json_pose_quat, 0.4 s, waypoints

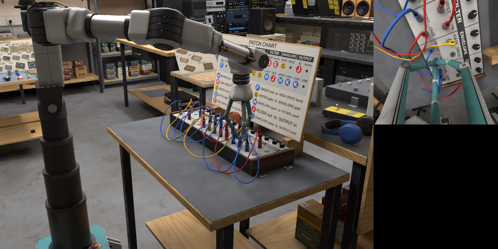R 629 -333 102, 1 0 -100, 73 -68 0, 3, tips 0 -6 199, 8 3 199, -8 3 199. Base. Camera -19 -1448 607, 34 88 -34, 93 -37 -2
{"arm": {"position": [0.629, -0.333, 0.102], "rotation": [0.001, 0.917, 0.399, 0.003], "gripper": 0.003, "thumb": [0.000, -0.006, 0.199], "index": [0.008, 0.003, 0.199], "middle": [-0.008, 0.003, 0.199]}, "base": [0.000, 0.000, 0.000]}

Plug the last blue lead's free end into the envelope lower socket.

{"arm": {"position": [0.629, -0.334, 0.101], "rotation": [0.001, 0.917, 0.400, 0.001], "gripper": 0.000, "thumb": [0.000, -0.011, 0.198], "index": [0.008, 0.005, 0.198], "middle": [-0.008, 0.005, 0.198]}}
